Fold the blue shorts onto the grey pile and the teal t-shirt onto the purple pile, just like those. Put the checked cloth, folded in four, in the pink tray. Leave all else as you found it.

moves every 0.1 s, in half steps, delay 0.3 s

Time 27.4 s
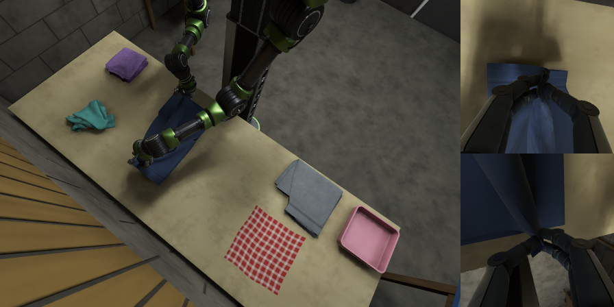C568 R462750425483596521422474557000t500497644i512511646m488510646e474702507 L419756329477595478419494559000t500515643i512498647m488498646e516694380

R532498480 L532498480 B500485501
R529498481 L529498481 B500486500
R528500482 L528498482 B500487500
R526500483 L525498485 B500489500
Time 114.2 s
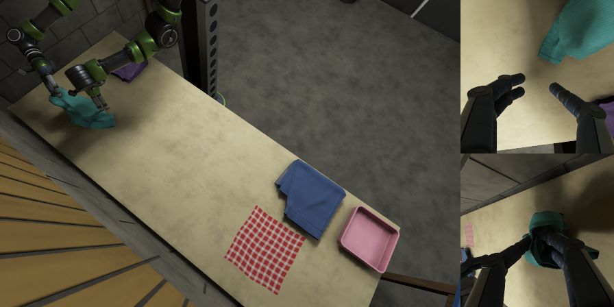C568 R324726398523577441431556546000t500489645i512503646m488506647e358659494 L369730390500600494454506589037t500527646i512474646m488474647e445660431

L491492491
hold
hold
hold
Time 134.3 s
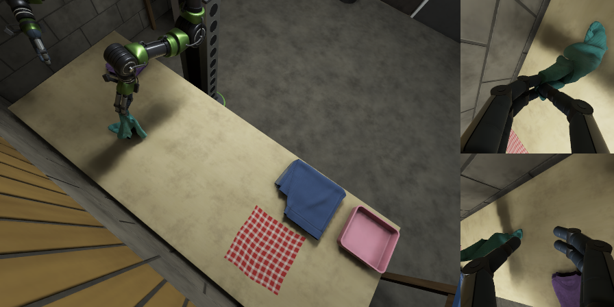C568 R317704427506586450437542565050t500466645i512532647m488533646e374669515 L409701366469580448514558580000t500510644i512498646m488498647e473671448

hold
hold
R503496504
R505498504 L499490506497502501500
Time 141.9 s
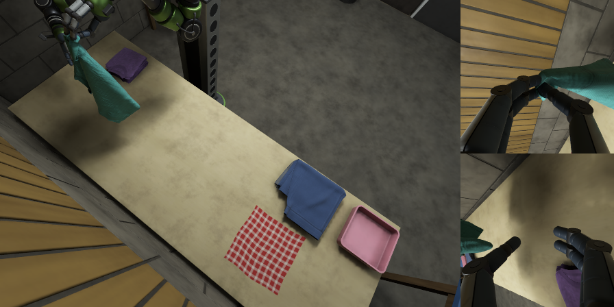C568 R333722440516578440442557558050t500466645i512532647m488533646e389672525 L396629386445521419505598522000t500510644i512498646m488498647e469671453

R516500494493490510500
R526500488490484517500
R532502484487480523500i500502500
R536502479485476526500
R537504478483476527500
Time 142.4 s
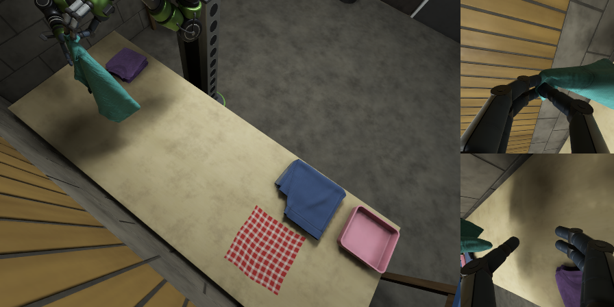C568 R335722439515577438438556555058t500462645i512537647m488537646e389672525 L396629386445521419505598522000t500510644i512498646m488498647e469671453

R538502476483474527500
R540502477482476525500
R542500478480474524500
R543502478481474522500
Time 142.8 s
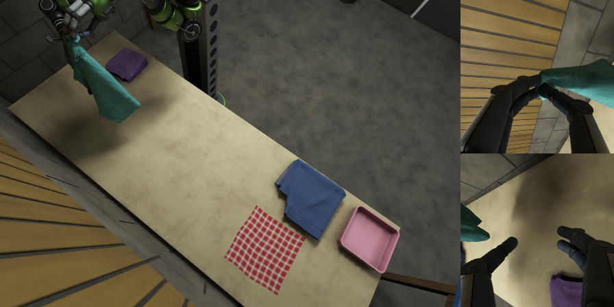C568 R340723435512573433423549540059t500461645i512538647m488538646e391672526 L396629386445521419505598522000t500510644i512498646m488498647e469671453

R543500478480474524500
R543500478478474523500
R547498480479474521500
R548496483477474520500
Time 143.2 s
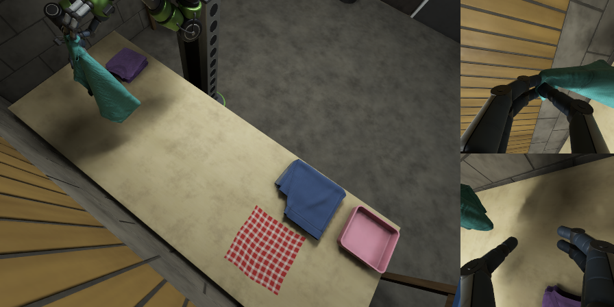C568 R347723431513567427411541522059t500461645i512538647m488538646e392672526 L396629386445521419505598522000t500510644i512498646m488498647e469671453

R550496484477474520500
R551496486475474519500
R552494487476474518500
R553494490476474518500
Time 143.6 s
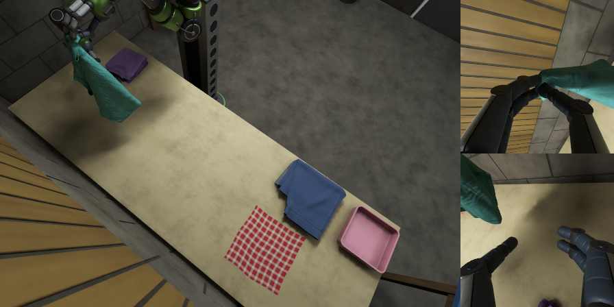C568 R354723427516560422405531505059t500461645i512538647m488538646e392672526 L396629385445521419505598522000t500510644i512498646m488498647e469671453

R555492491476474518500
R556492493474474517500
R555492495473474516500
R555492497473476514500
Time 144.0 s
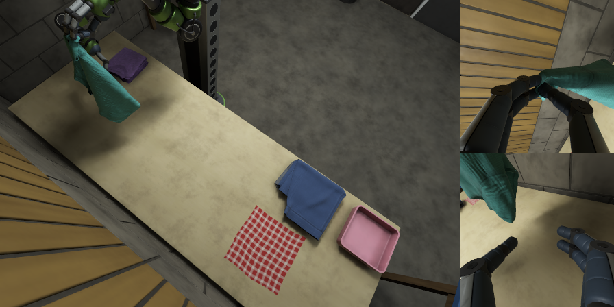C568 R365722424523549416403518484059t500461645i512538647m488538646e393672527 L396629386445521419505598522000t500510644i512498646m488498647e469671453

R547492498479478512500
R538494500483484508500
R522496499489490504500
R511498501
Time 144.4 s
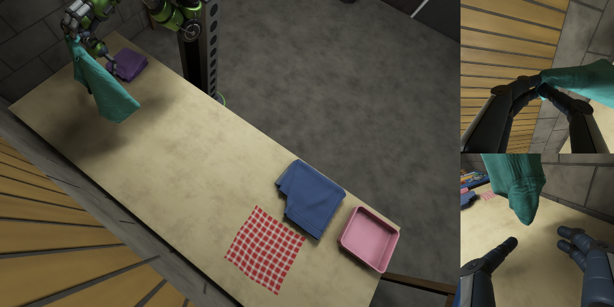C568 R374720423532538413406504467059t500461645i512538647m488538646e394672527 L396629385445521419505598522000t500510644i512498646m488498647e469671453

hold
hold
hold
hold
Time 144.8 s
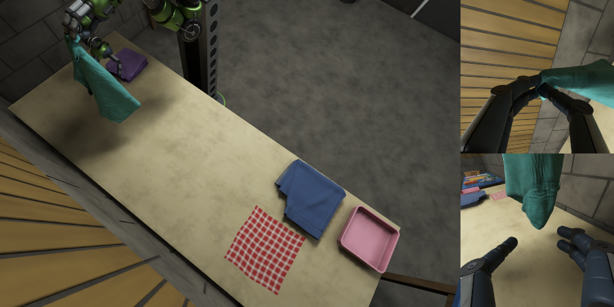C568 R378720423536534413408500462059t500461645i512538647m488538646e394672527 L396629385445521419505598522000t500510644i512498646m488498647e469671453

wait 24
R502498501
R503500493499496502500
R504504482499494502500
R506508468500488500500
R507512457502486501500
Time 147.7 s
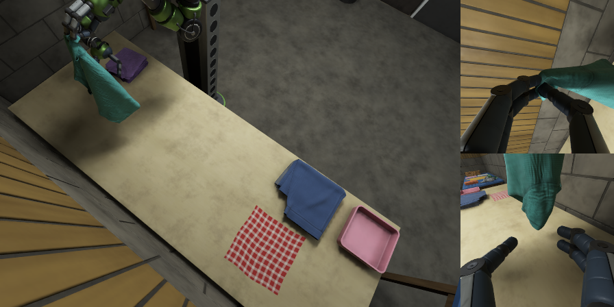C568 R378720422536534413408500461059t500461645i512538647m488538646e394672527 L396629386445521419504598522000t500510644i512498646m488498647e469671453

R506512450500482500500
R507512448500482500500
R510514450500484500500
R514514451502488501500
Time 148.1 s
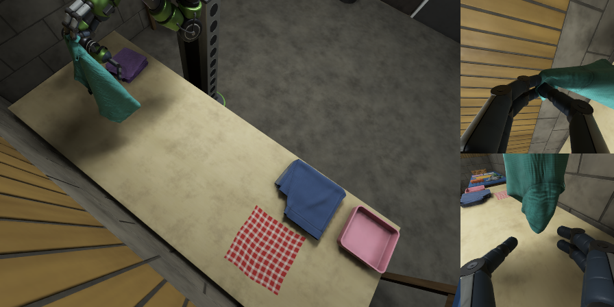C568 R379722415543534416411499454059t500461645i512538647m488538646e388671518 L396629385445521419505598522000t500510644i512498646m488498647e469671453

R520514454502492501500
R525516456
R529516458
R528516460
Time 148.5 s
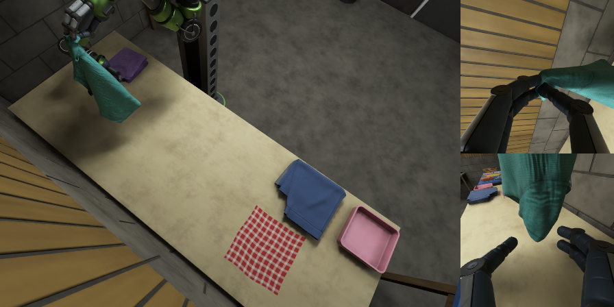C568 R381725406550534420415500447059t500461645i512538647m488538646e381669507 L396629385445521419505598522000t500510644i512498646m488498647e469671453

R524514467
R519510474
R511506485
hold
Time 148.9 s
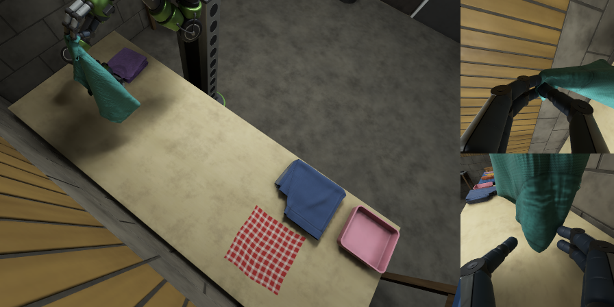C568 R386728399550534421416500446059t500461645i512538647m488538646e380666500 L396629385445521419504598522000t500510644i512498646m488498647e469671453

hold
hold
hold
hold
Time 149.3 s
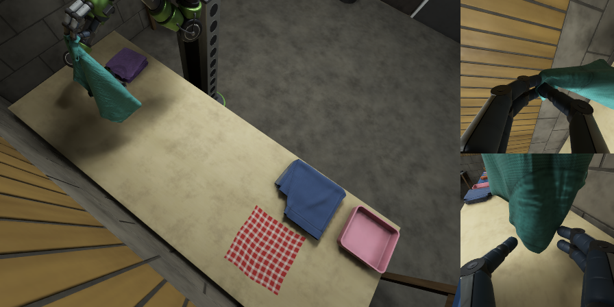C568 R387729397550534421416500446059t500461645i512538647m488538646e379665497 L396629385445521419504598522000t500510644i512498646m488498647e469671453

hold
hold
hold
hold
hold
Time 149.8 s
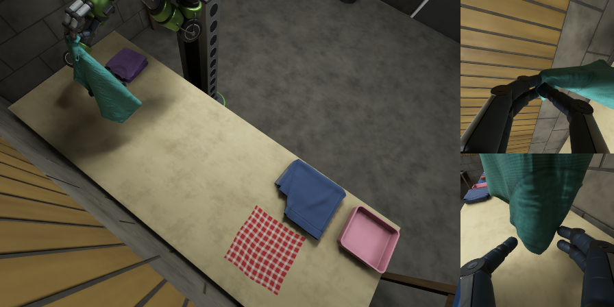C568 R387729397550534421416500446059t500461645i512538647m488538646e379665497 L396629385445521419504598522000t500510644i512498646m488498647e469671453

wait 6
R501502498
R499504493
R499508484
R499512478
R507514477
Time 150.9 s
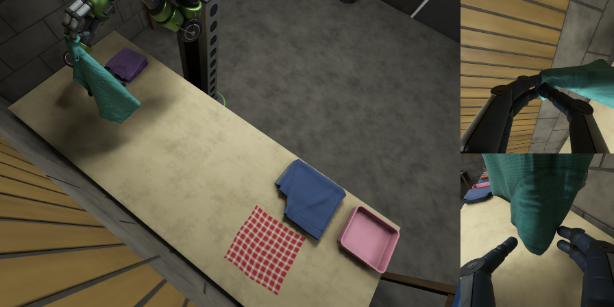C568 R387729397550534421416500446059t500461645i512538647m488538646e379665497 L396629385445521419504598522000t500510644i512498646m488498647e469671453

R512512479
R513510482
R512506488
hold
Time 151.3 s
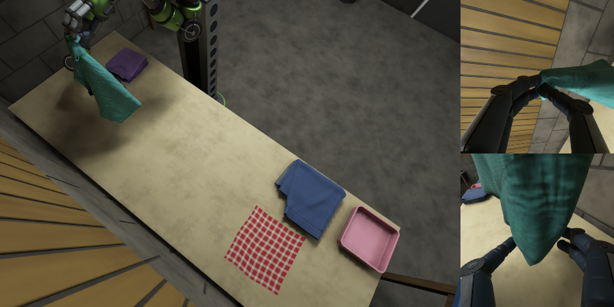C568 R387731392550534421416500446059t500461645i512538647m488538646e376661489 L396629385445521419505598522000t500510644i512498646m488498647e469671453

R504500500
hold
hold
hold
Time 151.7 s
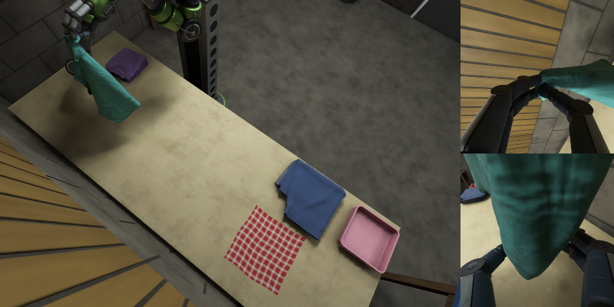C568 R389733390550534421416500446059t500461645i512538647m488538646e375660486 L396629385445521419504598522000t500510644i512498646m488498647e469671453

hold
hold
hold
hold
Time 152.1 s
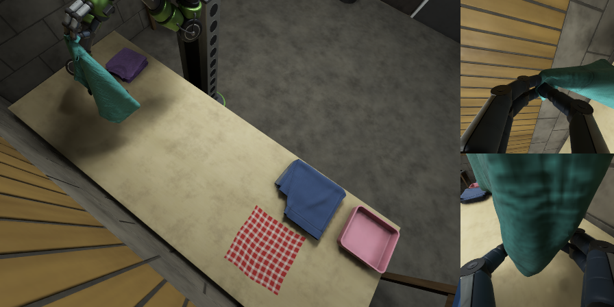C568 R389733390550534421416500446059t500461645i512538647m488538646e375659486 L396629385445521419504598522000t500510644i512498646m488498647e469671453

hold
hold
Rt500505500i500495500m500495500
hold
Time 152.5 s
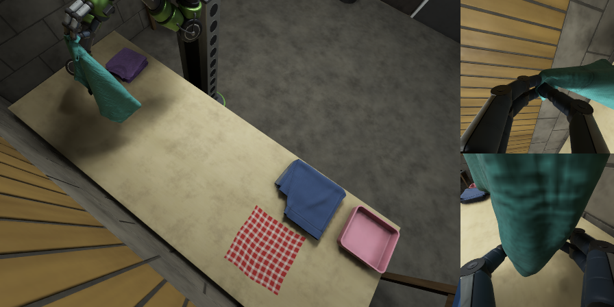C568 R389733390550534421416500446059t500461645i512538647m488538646e375659486 L396629385445521419504598522000t500510644i512498646m488498647e469671453

Rt500505500i500495500m500495500
Rt500505500i500495500m500495500
Rt500505500i500495500m500495500
Rt500505500i500495500m500495500
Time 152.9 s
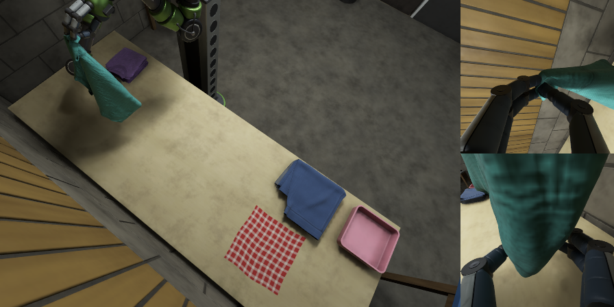C568 R389733390550534421416500446051t500466645i512534647m488533646e375659486 L396629385445521419504598522000t500510644i512498646m488498647e469671453

Rt500505500i500495500m500495500
Rt500505500i500494500m500495500
Rt500505500i500494500m500495500
Rt500505500i500494500m500495500
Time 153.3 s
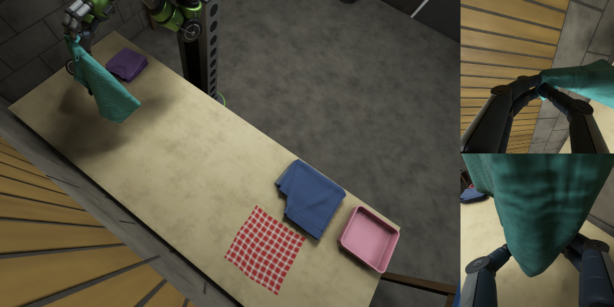C568 R389733390550534421416500446040t500471645i512528647m488528647e375659486 L396629385445521419504598522000t500510644i512498646m488498647e469671453

Rt500505500i500494500m500495500
Rt500505500i500494500m500495500
Rt500505500i500494500m500495500
Rt500505500i500494500m500495500
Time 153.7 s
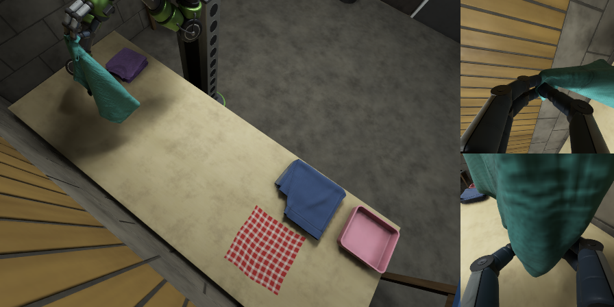C568 R389733390550534421416500446027t500477645i512521647m488522646e375659486 L396629385445521419504598522000t500510644i512498646m488498647e469671453

Rt500505500i500494500m500495500
Rt500505500i500494500m500495500
Rt500505500i500494500m500495500
Rt500505500i500494500m500495500
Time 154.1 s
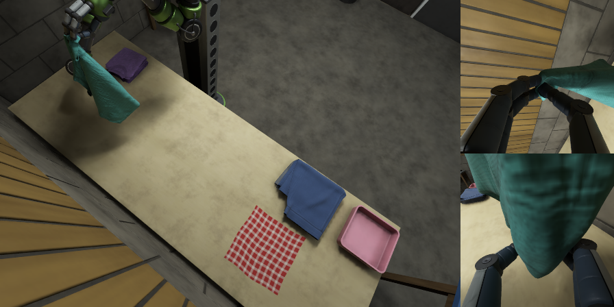C568 R389733390550534421416500446015t500483645i512514647m488516647e375659486 L396629385445521419504598522000t500510644i512498646m488498647e469671453

Rt500505500i500494500m500495500
Rt500505500i500494500m500495500
Rt500505500i500494499m500495500
Rt500505500i500494499m500495500
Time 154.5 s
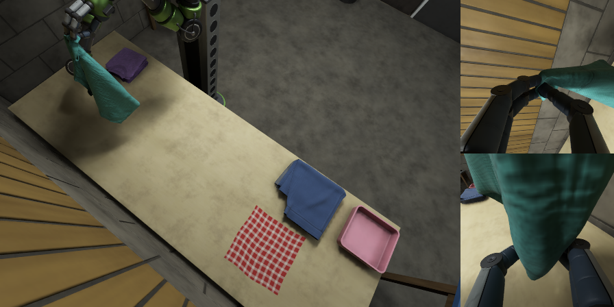C568 R389733390550534421416500446003t500489645i512508647m488511647e375659486 L396629385445521419504598522000t500510644i512498646m488498647e469671453

Rt500505500m500495500
Rt500505500m500495500
Rt500502499i500498499m500499499
Rt500511494i500490495m500492496
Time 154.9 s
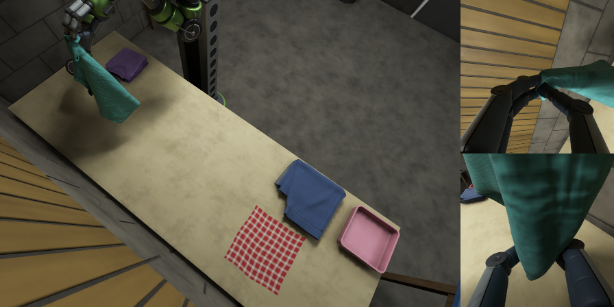C568 R389733390550534421416500446000t500494646i512503647m488505647e375659486 L396629385445521419504598522000t500510644i512498646m488498647e469671453

Rt500520489i500483492m500485493
Rt500525485i500478489m500481490
Ri500480489
Rt500522486
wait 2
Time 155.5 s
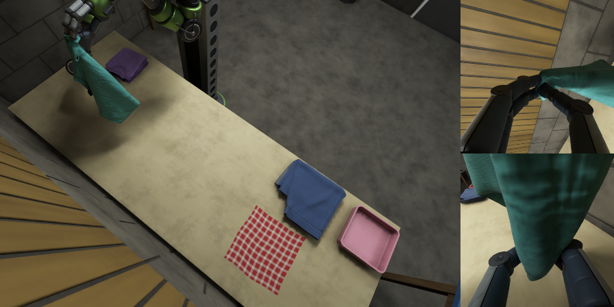C568 R389733390550534421416500446000t500499644i512500646m488502646e375659486 L396629385445521419504598522000t500510644i512498646m488498647e469671453

hold
hold
Rt500520487
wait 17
Rt500516490i500486492m500487493
Rt500495498i500506499m500506499
Rt500472502i500530501m500527501
Rt500468502i500535501m500534501
Rt500473502i500529501
Rt500484500i500516499
hold
hold
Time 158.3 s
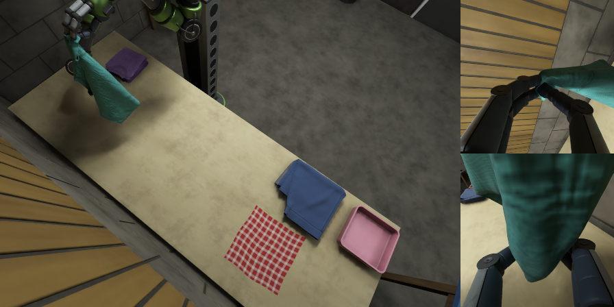C568 R389733390550534421416500446037t500473646i512527648m488527647e375659486 L396629385445521419504598522000t500510644i512498646m488498647e469671453

Rt500498500i500501500
hold
hold
hold
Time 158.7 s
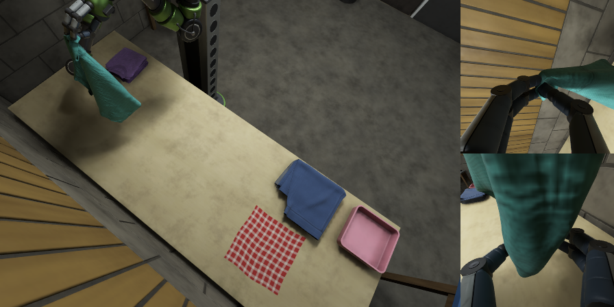C568 R389733390550534421416500446057t500463646i512537647m488537647e375659486 L396629385445521419504598522000t500510644i512498646m488498647e469671453

hold
hold
hold
hold
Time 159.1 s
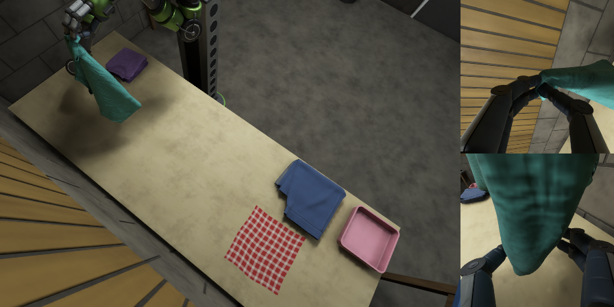C568 R389733390550534421416500446058t500462646i512537647m488537647e375659486 L396629385445521419504598522000t500510644i512498646m488498647e469671453

R501496503
R501492503
R498490504
R498488504
R497488505
R499490506
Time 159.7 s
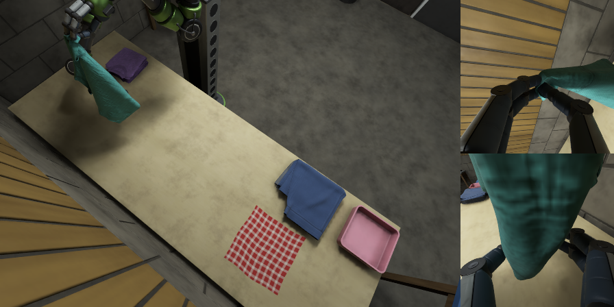C568 R389732390550534421416500446058t500462646i512537647m488537647e376660487 L396629385445521419504598522000t500510644i512498646m488498647e469671453

R499490506
R500488504
R500488504
R498488504
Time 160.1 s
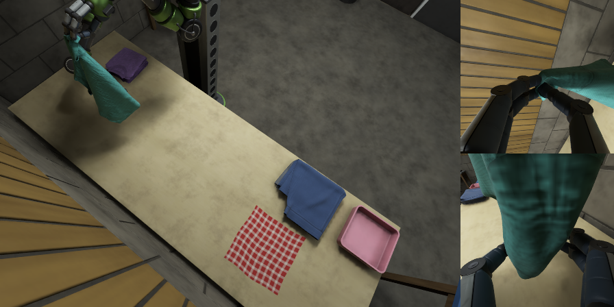C568 R388730391550534421416500446058t500462646i512537647m488537647e377661489 L396629385445521419504598522000t500510644i512498646m488498647e469671453

R498488504
R498488504
R500488504
R500488504
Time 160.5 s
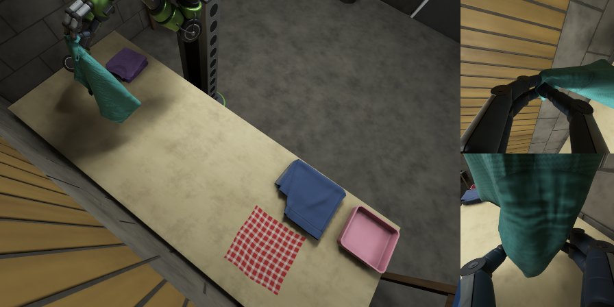C568 R388729391550534421416500446058t500462646i512537647m488537647e377662491 L396629385445521419504598522000t500510644i512498646m488498647e469671453

R500490504
hold
hold
hold
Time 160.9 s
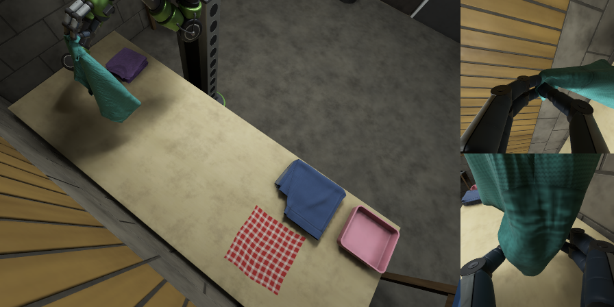C568 R388727392550534421416500446058t500462646i512537647m488537647e378663493 L396629385445521419504598522000t500510644i512498646m488498647e469671453

hold
hold
hold
Rt500505500i500495500m500495500
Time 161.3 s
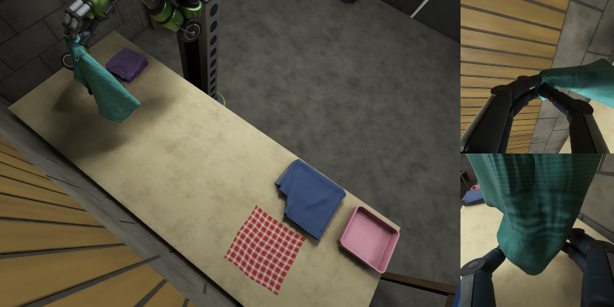C568 R388727392550534421416500446058t500462646i512537647m488537647e378663493 L396629385445521419504598522000t500510644i512498646m488498647e469671453

hold
Rt500505500i500495500m500495500
Rt500505500i500495500m500495500
Rt500505500i500495500m500495500
Rt500505500i500495500m500495500
Rt500505500i500495500m500495500
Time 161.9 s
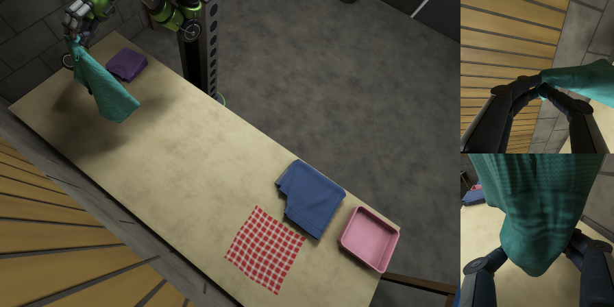C568 R388727392550534421416500446047t500468646i512532647m488531647e378663493 L396629385445521419504598522000t500510644i512498646m488498647e469671453

Rt500506500i500495500m500495500
Rt500505500i500495500m500495500
Rt500505500i500495500m500495500
Rt500505500i500495500m500495500
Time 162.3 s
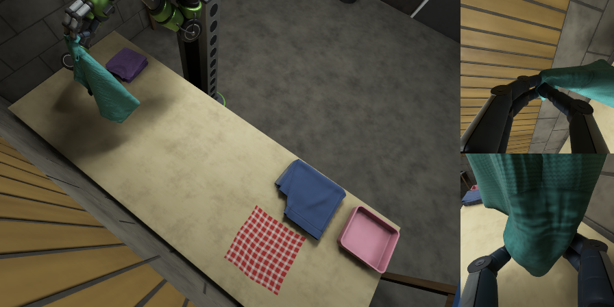C568 R388727392550534421416500446035t500474646i512526647m488526647e378663493 L396629385445521419504598522000t500510644i512498646m488498647e469671453

Rt500505500i500495500m500495500
Rt500506500i500495500m500495500
Rt500505500i500495500m500495500
Rt500506500i500495500m500495500
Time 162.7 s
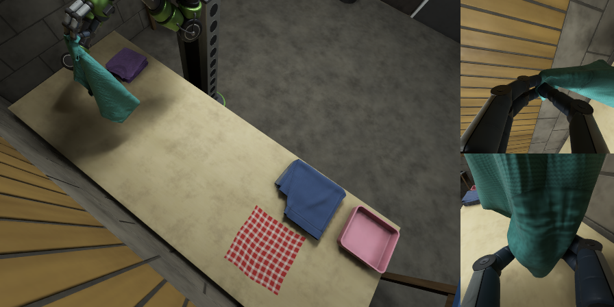C568 R388727392550534421416500446023t500480646i512520647m488520647e378663493 L396629385445521419504598522000t500510644i512498646m488498647e469671453

Rt500506500i500495500m500495500
Rt500506500i500495500m500495500
Rt500506500i500495500m500495500
Rt500506500i500495500m500495500
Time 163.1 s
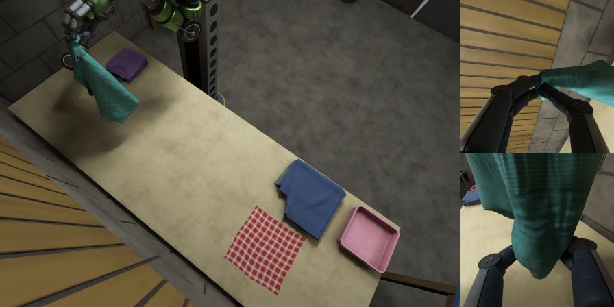C568 R388727392550534421416500446010t500487646i512514647m488514647e378663493 L396629385445521419504598522000t500510644i512498646m488498647e469671453

Rt500506500i500495500m500494500
Rt500506500i500494500m500494500
Ri500494500m500494500
Rt500504499i500494499m500493499
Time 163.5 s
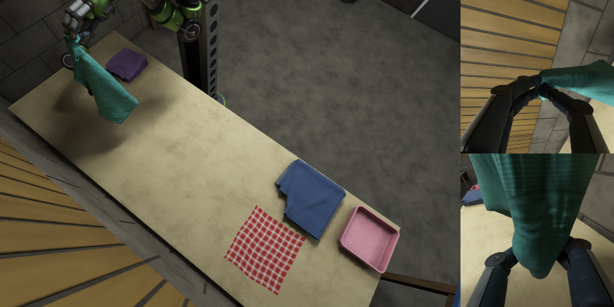C568 R388727392550534421416500446000t500494646i512509647m488508647e378663493 L396629385445521419504598522000t500510644i512498646m488498647e469671453

Ri500497498m500496498
Rt500514493i500490495m500490495
Rt500522488i500483492m500483492
Rt500527483i500479489m500478488
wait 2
Rm500480489
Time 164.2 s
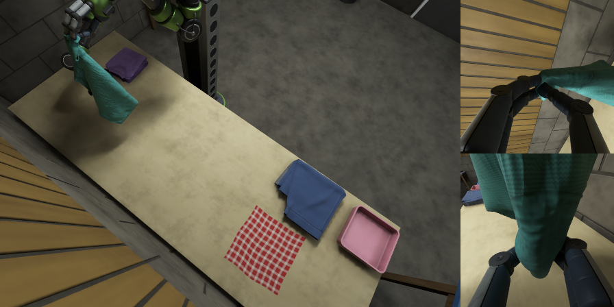C568 R388727392550534421416500446000t500496646i512506647m488506648e378663493 L396629385445521419504598522000t500510644i512498646m488498647e469671453

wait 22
R487496509500500504500 L503502499
R474494519501502512500 L502508496501500498500
R452492531502504519500 L502514492502500496500
R437490539504506524500 L502516490504502497500
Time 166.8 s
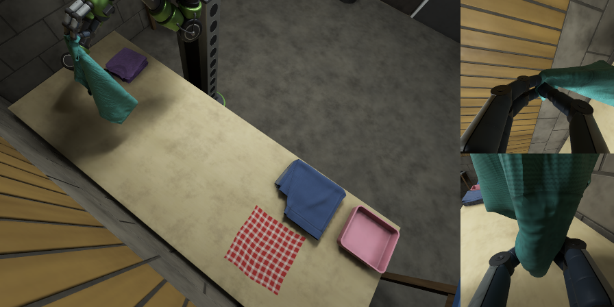C568 R387726392550535421416499446000t500497646i512505647m488505647e378664494 L396629385445521419504598522000t500510644i512498646m488498647e469671453

R428488546504506529500 L504520486504502495500
R425486546504506529500 L505520485504502495500
R428482546506508529500 L503522484504502495500
R429478544506508529500 L503522484504504495500
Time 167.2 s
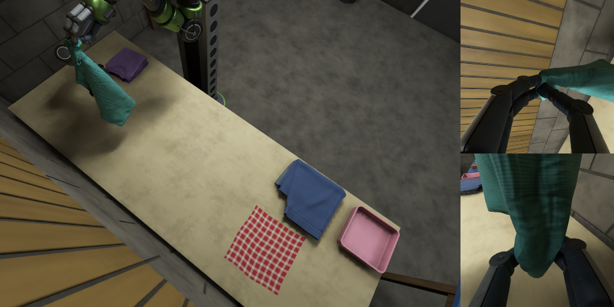C568 R377725398543543420415489449000t500497646i512505647m488505647e379667502 L396632383445523420507597523000t500510644i512498646m488498647e470671453

R429474544505508531500 L505522485505502494500
R429472544505506531500 L505522485505502494500
R429466542505506531500 L505522485505502494500
R431462538505506531500 L503522484504502495500
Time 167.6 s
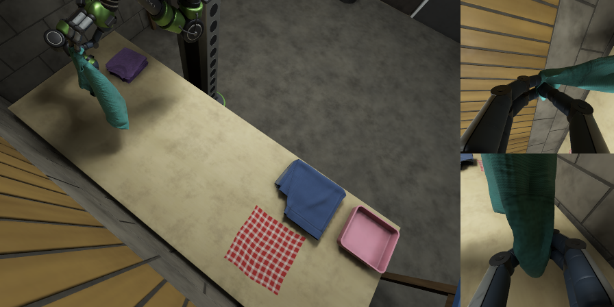C568 R363722406531552420416475452000t500497646i512505647m488505647e382669510 L397637380445527421510596526000t500510644i512498646m488498647e470671452

R434456537505508531500 L504522482504502495500
R436452536507508532500 L504522482504502495500
R440446534506508534500 L506524483505502494500
R443444533506508534500 L506524483505502494500
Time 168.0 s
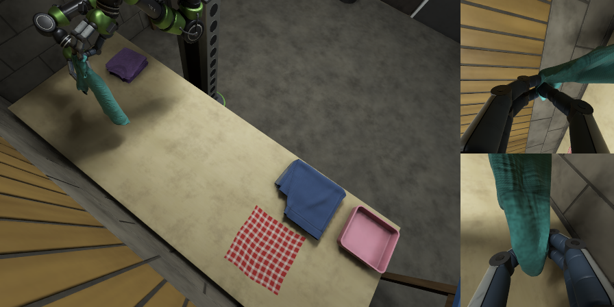C568 R350716413517559421420461454000t500497645i512505647m488505647e383670514 L397641377445531423514595529000t500510644i512498646m488498647e470671451

R447438528506508534500 L506524483505502494500
R450432525504508533500 L503524484505504494500
R452428522504508533500 L504524482505502494500
R454428523506508534500 L504524482505502494500
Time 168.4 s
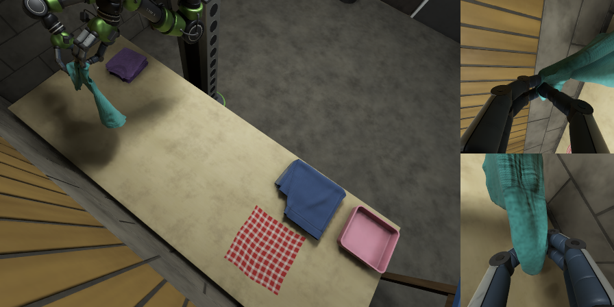C568 R339707418501564423427448456000t500497645i512505647m488505647e385671517 L398645373445536425518593532000t500510644i512498646m488498647e470670450

R461424517506508534500 L506524483504502495500
R468420511506508534500 L506524483504502495500
R472416507504508533500 L506524483504502495500
R475414506504508533500 L504524482503502493500
